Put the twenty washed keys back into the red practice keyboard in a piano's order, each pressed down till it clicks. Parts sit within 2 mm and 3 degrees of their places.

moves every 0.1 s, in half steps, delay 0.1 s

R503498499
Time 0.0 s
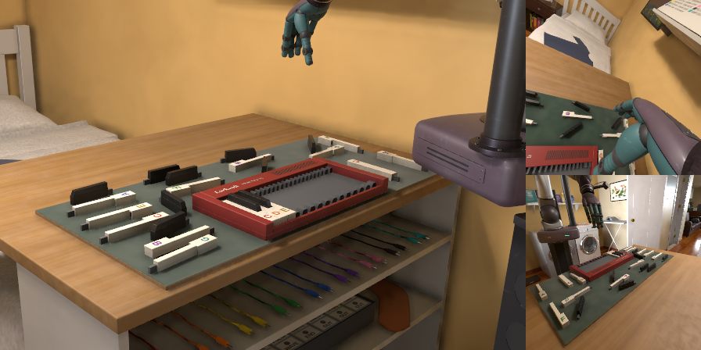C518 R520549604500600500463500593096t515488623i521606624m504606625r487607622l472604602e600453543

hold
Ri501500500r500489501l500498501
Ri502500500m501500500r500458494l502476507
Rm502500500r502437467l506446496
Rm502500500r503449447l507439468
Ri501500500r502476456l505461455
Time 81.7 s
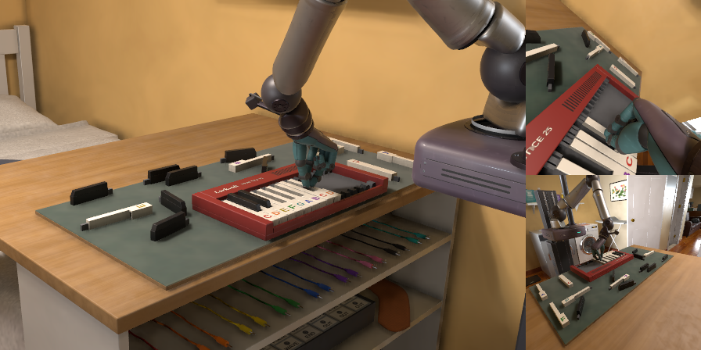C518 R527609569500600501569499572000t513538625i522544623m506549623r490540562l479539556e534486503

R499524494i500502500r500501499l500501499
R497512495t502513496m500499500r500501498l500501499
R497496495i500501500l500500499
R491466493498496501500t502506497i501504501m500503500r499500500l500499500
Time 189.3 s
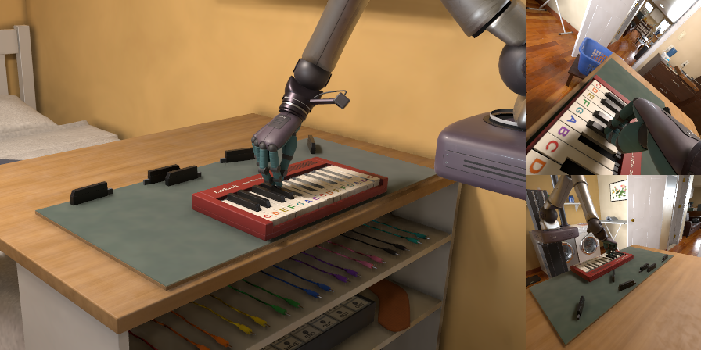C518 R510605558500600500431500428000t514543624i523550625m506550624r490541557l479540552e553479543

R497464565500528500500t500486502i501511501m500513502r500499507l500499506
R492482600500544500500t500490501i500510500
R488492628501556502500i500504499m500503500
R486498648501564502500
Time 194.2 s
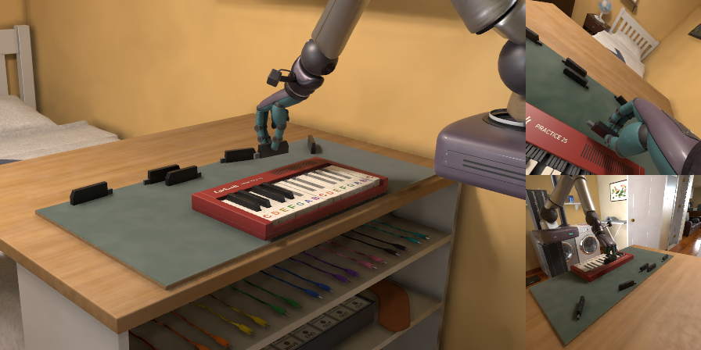C518 R507596593500600500437500577006t515536624i524558625m506557625r490542556l478542551e555475528

R524500416499612498500
R523500414499612498500
R522500417499610498500
R521500418499606498500
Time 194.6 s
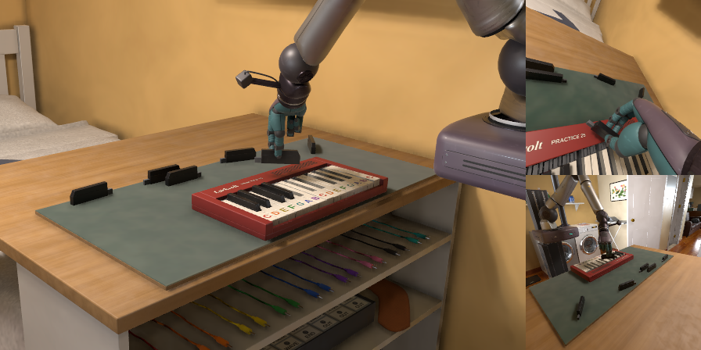C518 R511596580499600500497500600006t515536624i524558625m506557625r490542556l478542551e555476513

R518502424499598498500
R514504433499584498500
R511510449499566498500
R507518465499546498500t500512496r500501500
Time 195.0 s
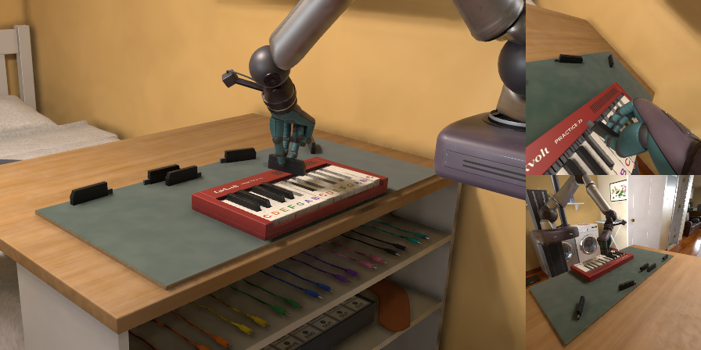C518 R514597567499600501552500586006t515536624i524558625m506557625r490542556l478542551e552480508

R507526480499528498500
R504530491
R502526496
R502518499
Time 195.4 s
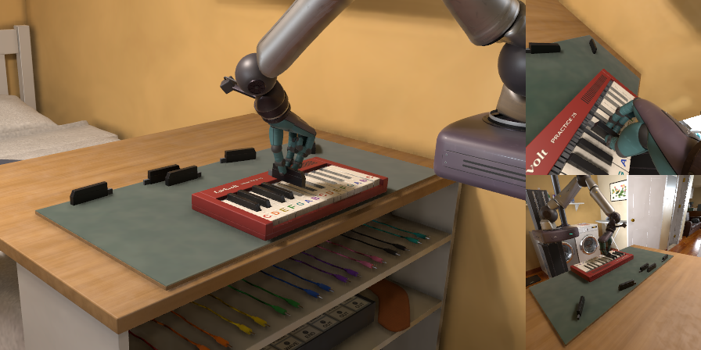C518 R514600563500600500569499573006t515536624i524558625m506557625r490543556l478542551e548484507

R503510501
R503504501499500503500
hold
hold
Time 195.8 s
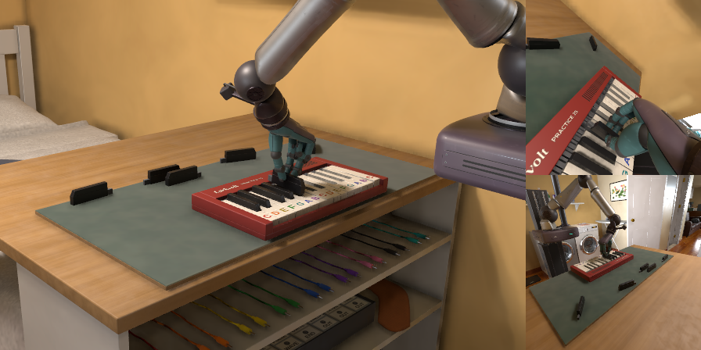C518 R514603562500600500569500572006t515536624i524558625m506557625r490543556l478542551e547486507

hold
R498498504500496496500
R494498506498494492500
R494498506498494492500
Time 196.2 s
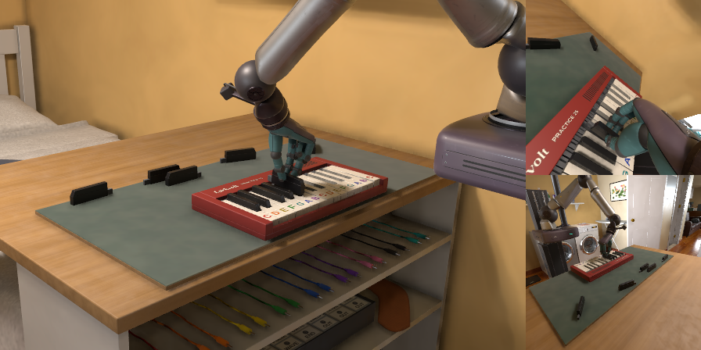C518 R514603563501600500568500573006t515536624i524558625m506557625r490543556l478542551e547486508

R496498505498496492500
R499498503495496491500
R499498503492498491500
R499502503489500490500
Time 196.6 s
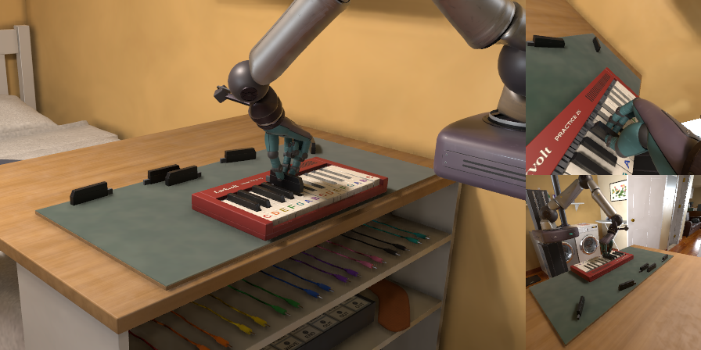C518 R513603563506600498566498575006t515536624i524558625m506557625r490543556l478542551e546487509

R499506503490500492500
R499510503494500494500
R501512502
R501510502
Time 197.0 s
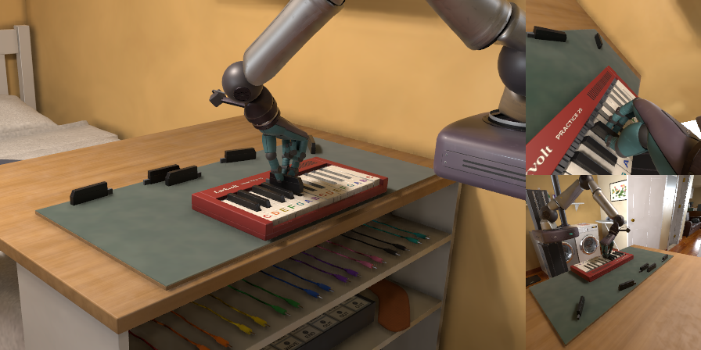C518 R513604564511599493566498575006t515536624i524558625m506557625r490543556l478542551e544489512

R501508502
R503508501502500503500
R503510498507500508500
R505510497511500510500
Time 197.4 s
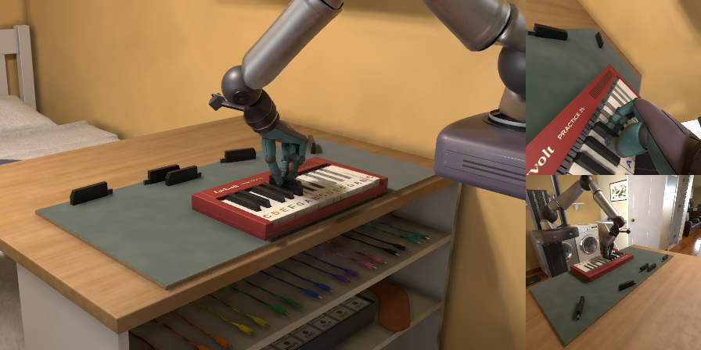C518 R513606564510599494566498575006t514536624i524558625m506557625r490543556l478542551e543490512

R507508496512500512500t501509497i499495498m500495498
R505504497508500509500t500503499i500498499m500498499
Rt500499500i500501500m500501500
Rt500497500i500504500m500503500
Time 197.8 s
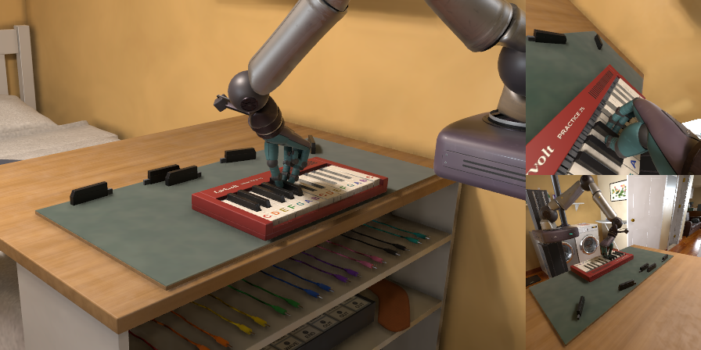C518 R513608563505600499566498575007t515535624i524558625m506557625r490543556l478542551e544490509

Rt500496500i500505500m500505500
hold
Ri500501500m500502500
Rt500496500i500499500
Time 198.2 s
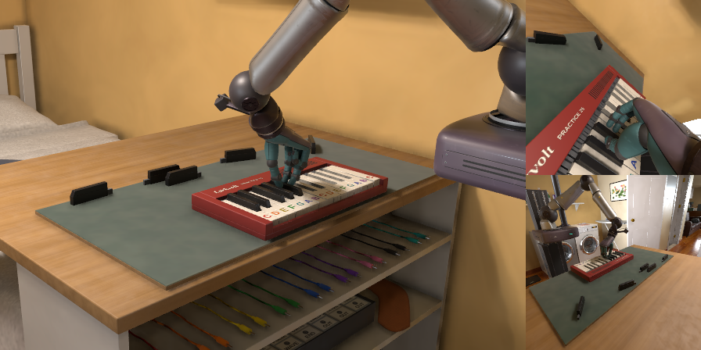C518 R513608564504600499566498575013t515534624i524562625m506562625r490543556l478542551e544490508

hold
Rt500495501
Rt500494501
hold
R502500499t500494502
Rt500493502
hold
R502494499
R502480499t499492501
R502472496t500501501i500497501m500495500r500497510l501497509
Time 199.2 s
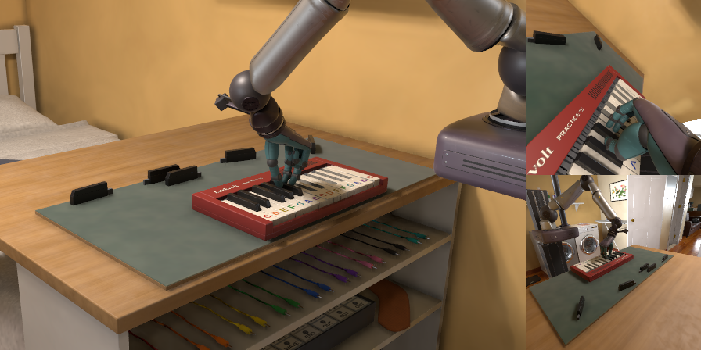C518 R513607564504600499566498575014t515533624i524562625m506562625r490543556l478542551e544490509

R500474493502502503500t500503501
R501484490501504506500t501506500i500496500m500495500
R501492490501506506500t501507500i500494500m500495500
R500498493501506506500t500506500i500494500m500495500
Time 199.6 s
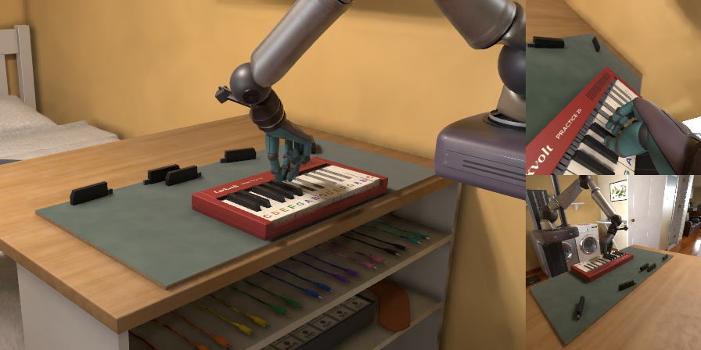C518 R513604562502600500567499574008t515535625i524558625m506557626r490540566l479539559e546488508

R501504495t500506500i500494500m500495500
R502512496t500503499i499497499m500499499
R504520500t500506498i499496499m500497499r500500499l500501499
R505526501t501510496i499495498m500495497r500500497l500500498
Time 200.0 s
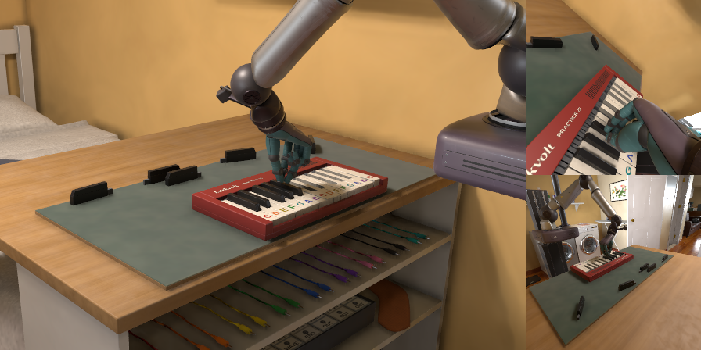C518 R513605561500600501569499572000t515541624i524552625m506552625r490540566l479539560e546488507

R507528503t501513495i498493498m500493497l501500497
R507530503t501505499i500500501m500499500r500500497l501501497
Rt501504499i500502501r500500497l501501497
hold
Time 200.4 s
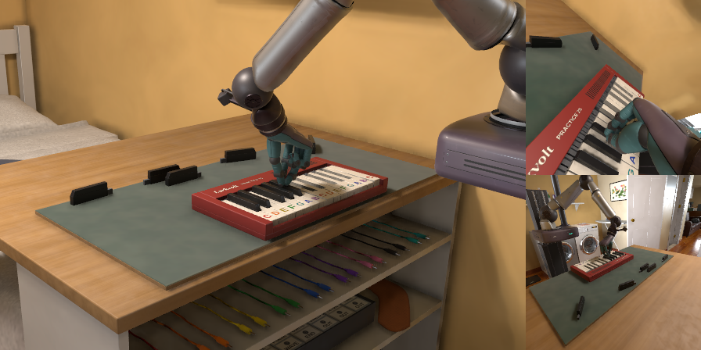C518 R513606562500600501569499572000t513539625i522545624m506549623r490540562l479540556e545489507

Rt503512496i501502500m500499500r500501498l500501498
Rt502511497
R502526496
R502524496t502512496r500501499
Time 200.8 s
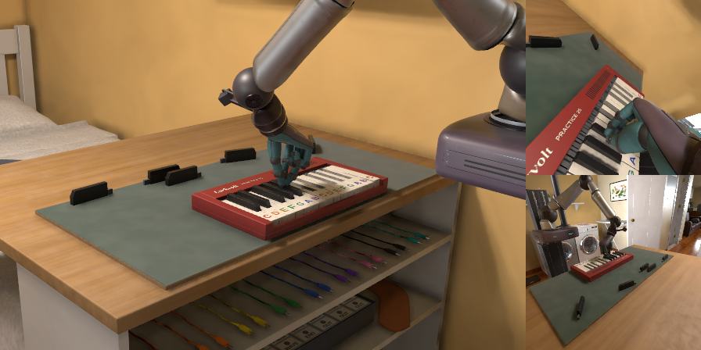C518 R513606563500600501569499572000t513539625i522545623m506548623r490541560l479541554e545489507

R502514496t503513496i500501501m500499500r500501498l500500499
R501500497
R497476499497496499500t502507497i501504501m500502500r500500501l500500501
R490456506497492499500t501496499i501511502m500509501r500500503l501498503
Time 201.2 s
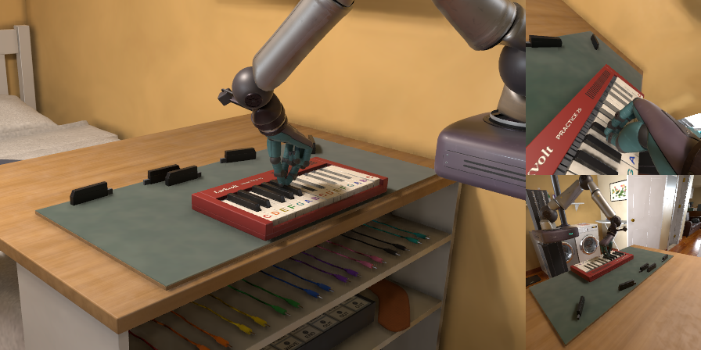C518 R513606562500600501569500572000t514541624i523548624m506550624r490542558l478541553e545489507

R469452518500478500500t501488500i500510500m500513501r500499504l501498504
R446466530501460502500i501512501m500512501
R413484545500440500500i500508500r500500502l500500502
R386494559500422500500r500500502l500500502
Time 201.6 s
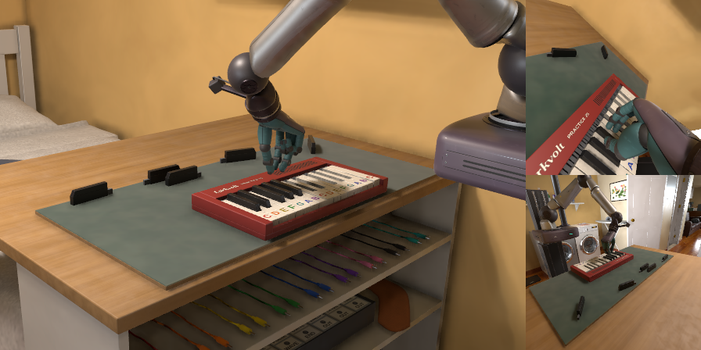C518 R507599565500600500557500582015t515532624i524561625m506563625r490541563l479539557e547486508

R369496569500410500500r500500502
R361498571501404502500i500501500r500500502l500500502
R358498573501402502500r500500502
R356498574501402502500
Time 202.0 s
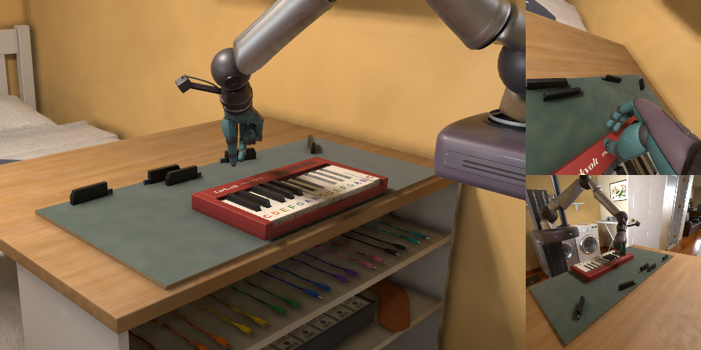C518 R485599577501600500510500600019t515530624i524564625m506564625r490541565l479539559e544489514

R358498573499402503500
R361498571499404503500
R376498565500414504500
R397500557500428504500
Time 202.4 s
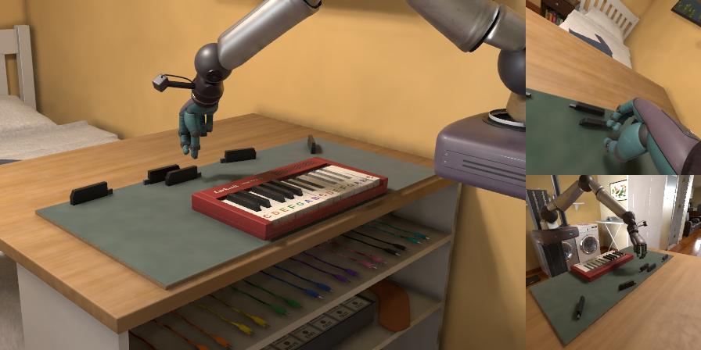C518 R461600588502600499455501589019t515530624i524564625m506564625r490541566l479539560e540494531

R427506541500448504500
R455512527500468504500
R479518512500484504500
R493520504
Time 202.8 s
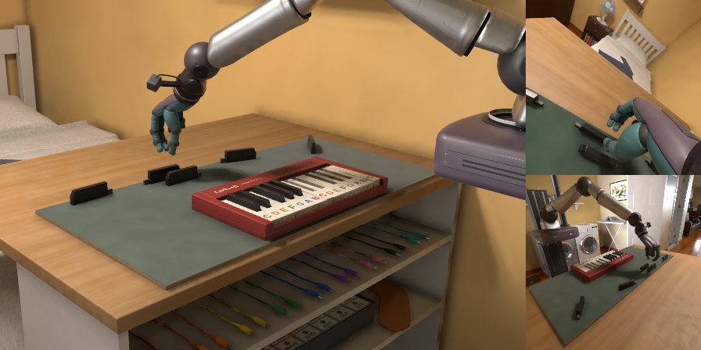C518 R448601595501600500431501573019t515530624i524564625m506564625r490541566l479539560e540502548

R499516503
R503510501500498500500
hold
hold
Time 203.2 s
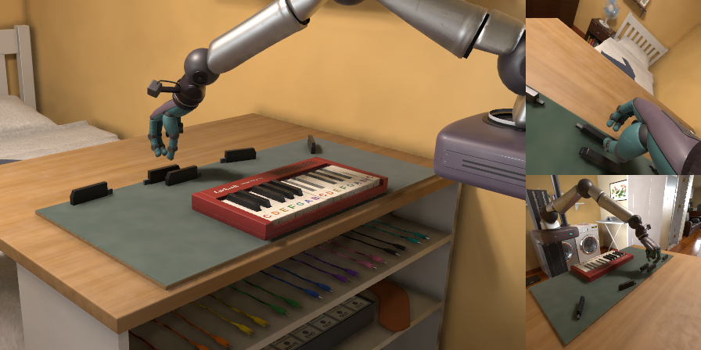C518 R448604596500600500430500571019t515530624i524564625m506564625r490541566l479539560e539505550

hold
R499508494
R493518488t500505499i500498500m500498500r500500499l500500499
R492530486t499500500i500501500m500501500r500499500l501500500
R493536488t500504499i500498499m500498499r500500499l500500499
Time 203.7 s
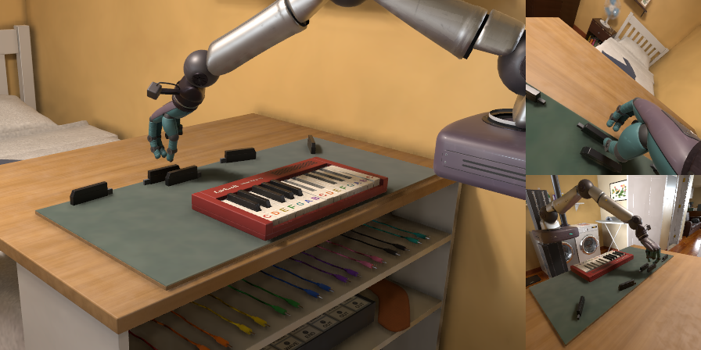C518 R447605595500600500430500571018t515531624i524564625m506564625r490541566l479539560e539506550

R496534493t500499500i500501500m501500500r500500501l501500500
R500528496t500504500i500498500m500498500r500500499l500500499
R501518497499500503500t500502501i500498501m500497501r500500501l500500501
R502510499i500496501m500496501
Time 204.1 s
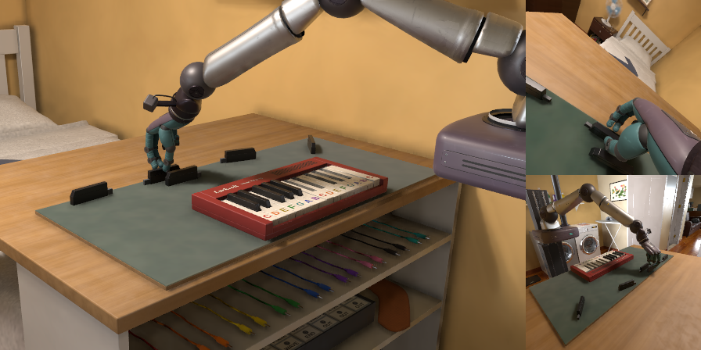C518 R446611593500600500430500571015t515533624i524563625m507563625r490540566l479539559e537511549

Rt500503500i500496500m500496500
Rt500504500i500494500m500495500
Rt500501500i500494500m500494500
Rt500502499i500498499m500499499
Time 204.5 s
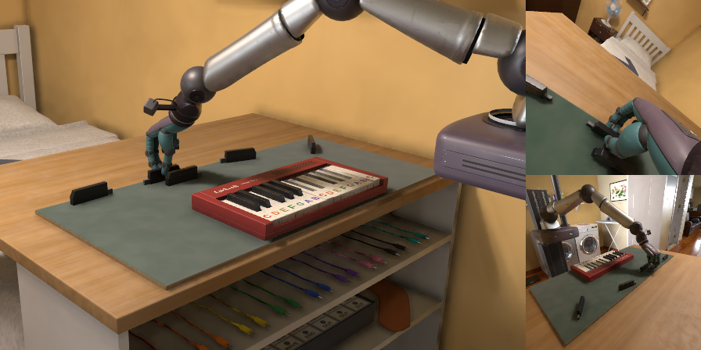C518 R445613593499600500430500571009t515535625i524559626m506559626r490540566l479539560e536512548

R504500500t501508497i499497498m500498498r500500498l500500498
Rt501514495i499497498m499497497r500500497l501500497
Rt501514495i499495498m499495497
Ri499494498m499494497r500500497l501501497
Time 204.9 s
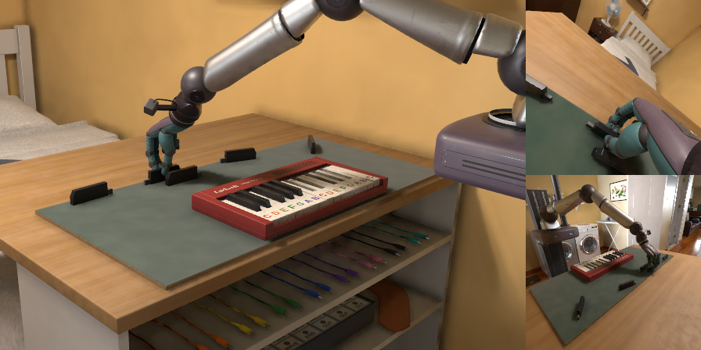C518 R446613593499600500430500571007t515536624i524558625m506558625r490540565l479539558e536512548

Rr500500497
Rt501511497l501500498
R503492501r500500497l500500498
R503482501
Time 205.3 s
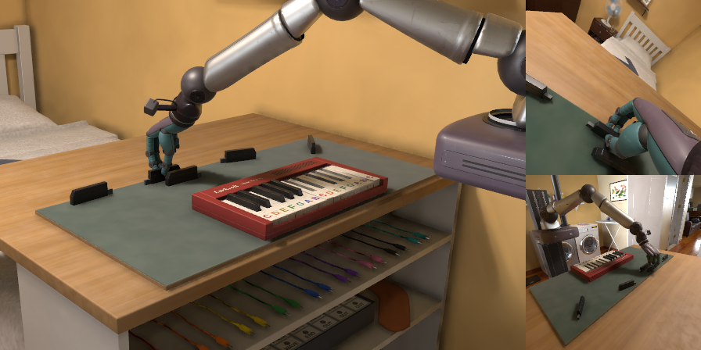C518 R446613593499600500430500571006t515537624i524558625m506558625r490540561l479540555e536512548

R504458500r500500497l500500498
R506428499500502500500
R516414495500508500500r499501498l500501498e521440492
R533422489500520500500e521434473
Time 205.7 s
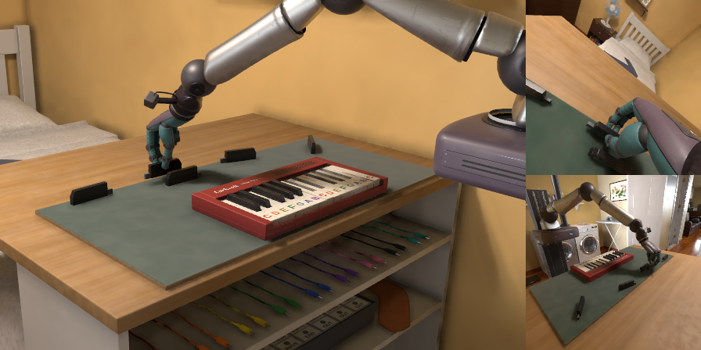C518 R446607593499600500430500571006t515537624i524558625m506558625r491540558l479539553e538508548

R562446479500534500500
R594470470500552500500m500494498r500501499l500501499
R623486464499570498500
R641494460500582500500
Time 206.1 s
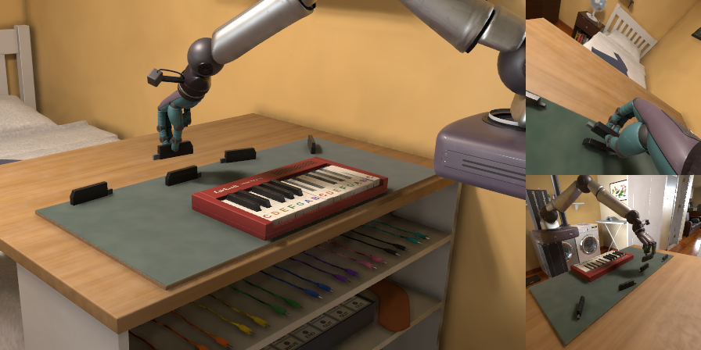C518 R454597590499600500443500582006t515537624i524558625m506558625r490541557l478541552e541496540

R652496458502588499500r500501499
R655498456502590499500
R657498455501592497500
R659498454499592498500
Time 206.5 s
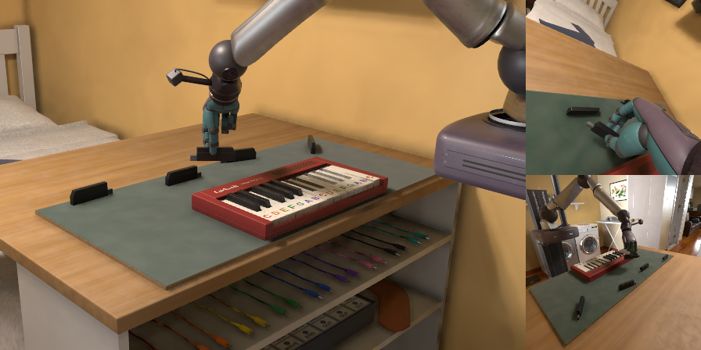C518 R478597583499600500488500599006t515536624i524558625m506558625r490542556l478541551e544488521

R656498453499590498500e525472457
R650500455499586498500
R635500461501578497500
R613504467501566497500
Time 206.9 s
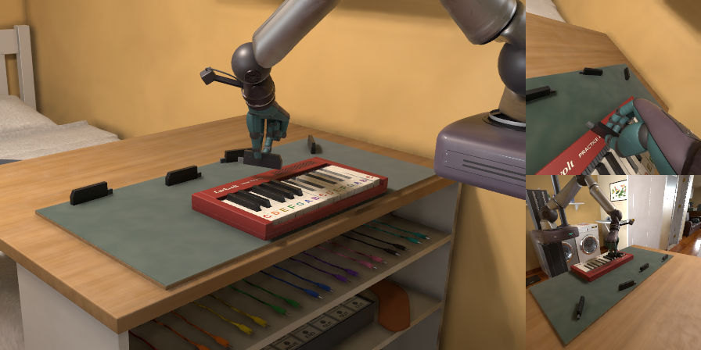C518 R504597575498600500539501592006t515536624i524558625m506558625r490542556l478541551e548483512

R587510474499550498500
R560518483499534498500
R535526488499520498500
R518530494
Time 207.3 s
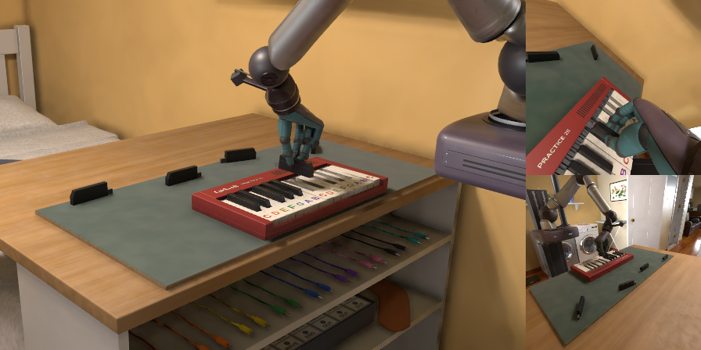C518 R520598571499600500566500575006t515536624i524558625m506558625r490542556l478541551e550481510

R508526498
R504518500
hold
hold
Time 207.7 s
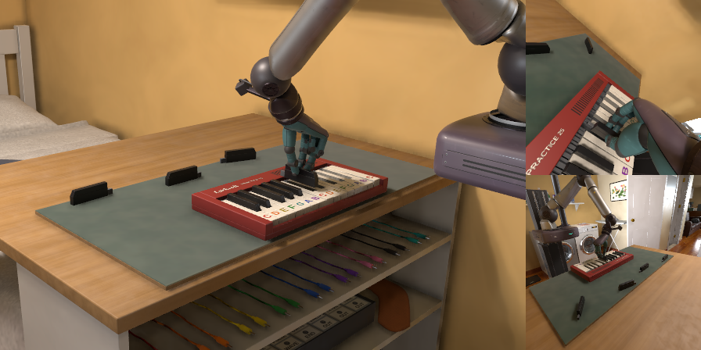C518 R521603570500600500569500572006t515536624i524558625m506558625r490542556l478541551e548484510

R503500501
hold
hold
R498498504498502497500
R494498506495502491500
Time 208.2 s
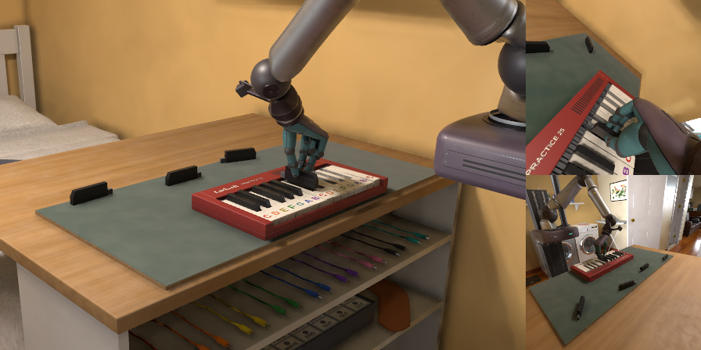C518 R521603570500600500569500572006t515536624i524558625m506558625r490542556l478541551e548484510

R493500509493502488500
R496500505490500487500
R498502504489500490500
R499506503490500492500
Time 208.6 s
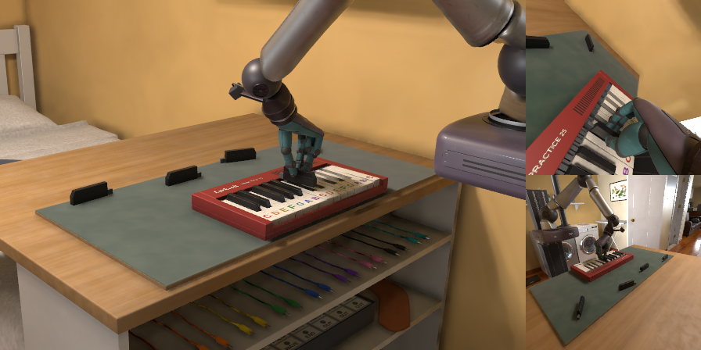C518 R520603571506600496570498572006t515536624i524558625m506558625r490542556l478541551e546486513

R501510502494500494500
R501512502
R501510502
R499508503
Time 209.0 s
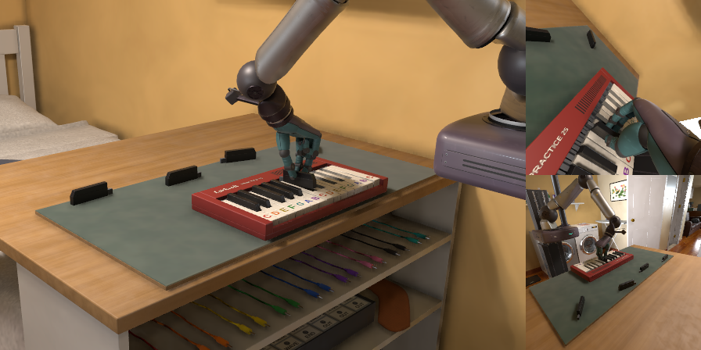C518 R520605571510599493570498572006t515536624i524558625m506558625r490542556l478541551e544488516

R501508502502500503500
R503510498507500508500
R507512496509500511500
R507512496512500512500t502509497i499495498m500495498r500501500
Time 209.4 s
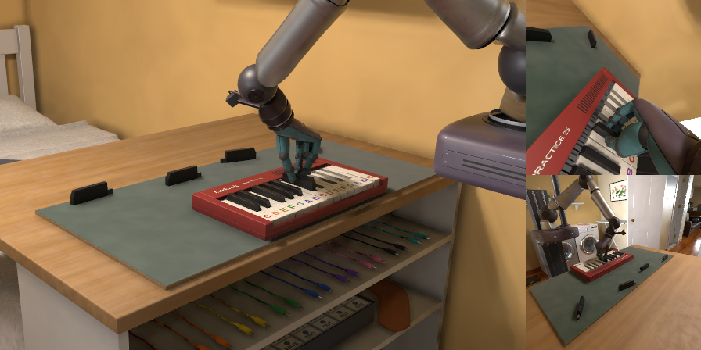C518 R520607571508600495570499572006t515536624i524558625m506558625r490542556l478541551e544489515

R507508496t500503499i500498499m500498499r500501500
Rt500499500i500501500m500501500r500499500
Rt500497500i500503500m500503500r500499500
R503502501t500496500i500504500m500505500
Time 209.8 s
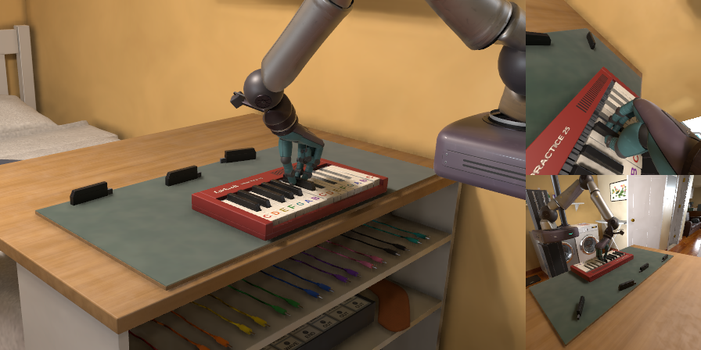C518 R520608571503600499570498572009t515535624i524559625m506559626r490542556l478541551e544489512

hold
Rt499496500
Rt499496501i500501500
R502500499t499495501
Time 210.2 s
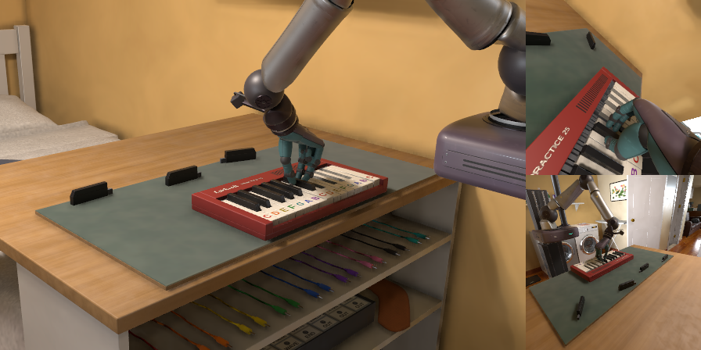C518 R521608571503600499570498571014t515534623i524562625m506563626r490542556l478541551e544489512

hold
Rt500495501
Rt500495501
hold
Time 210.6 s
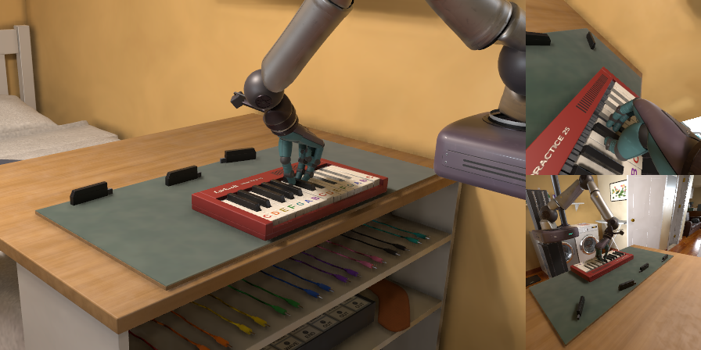C518 R521608571503600499570498571016t515533624i524563625m506563626r490542556l478541551e544489512

Rt500495501
hold
R502492499
R502478499t499496501
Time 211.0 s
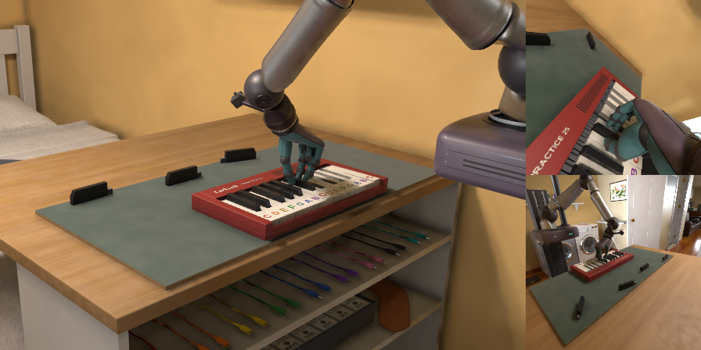C518 R521608571503600499570498571017t515531624i524563625m506563626r490542556l478541551e544489512

R502468499501500502500t500504500i500495500m500494500r500498510l501498509
R502472496502500503500t500507500
R500482493502498503500i500495500m500494500
R500492488501498506500t500506500i499495500m500494500l500500502
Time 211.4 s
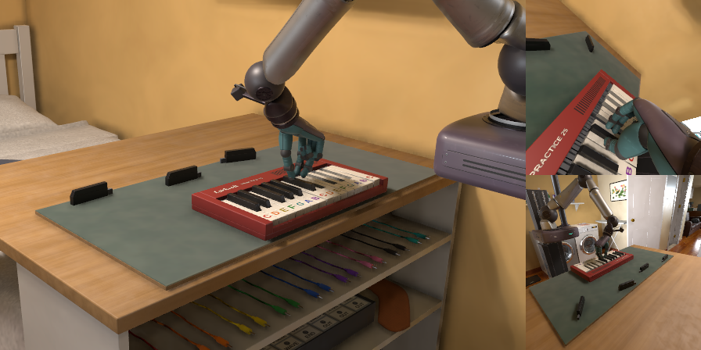C518 R520604570502600499570499572011t515533625i524559625m506558626r490540565l479539559e546486511

R499498491t500506500i500495500m500494500
R501504495t500506500i500495500m500494500
R502512499501500502500t500506500i500495500
R504520500t500504499i499497500m500497499
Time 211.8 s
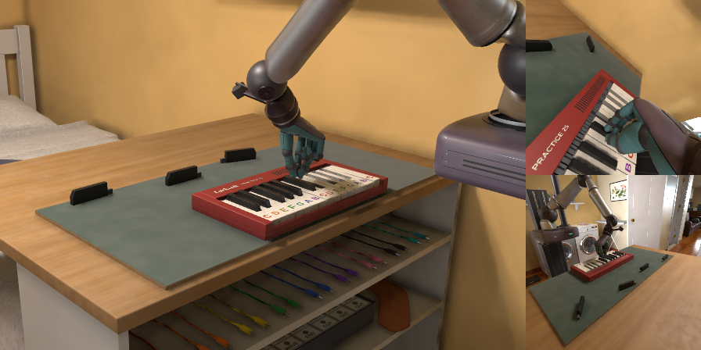C518 R520604569500600500569500572000t515540625i524553626m506552626r490540566l479539560e547485510

R505526501t501508497i499495498m500496497r500501498l500500498
R505528501t501506498i499497499m500498499r500500497l500500497
R504532500r500500497
R503530498r500500497l500500497
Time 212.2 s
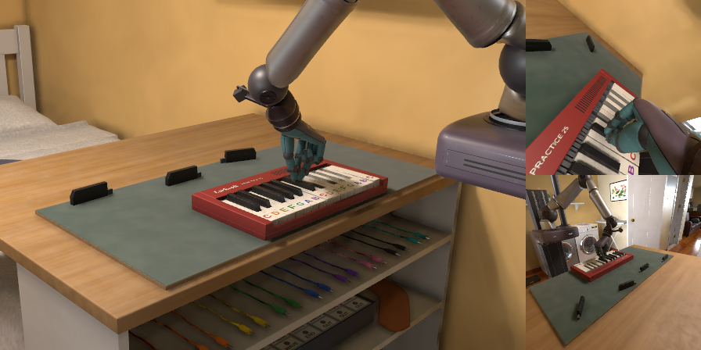C518 R520606570500600501569499572000t515540625i523548624m506549624r490540564l479539558e546487510

Rt501506498l500501498
Rt501510497i500501500m500499500r500501498
Rt502515495i500499499m500497499r500501498l500501498
Rr500501498l500501498
